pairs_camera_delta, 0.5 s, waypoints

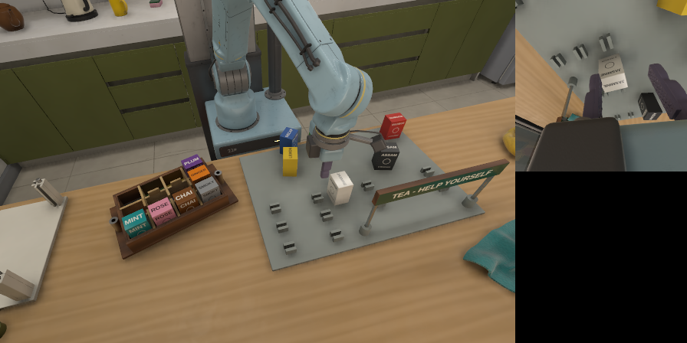R 146 -1 580, 5 68 73, -10 -72 68, 54. Base. Camera 555, -6 -69 -72

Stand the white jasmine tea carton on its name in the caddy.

position x=+57 y=+19 z=+8 rotation rx=-0.4 ry=-5.0 rz=-6.1
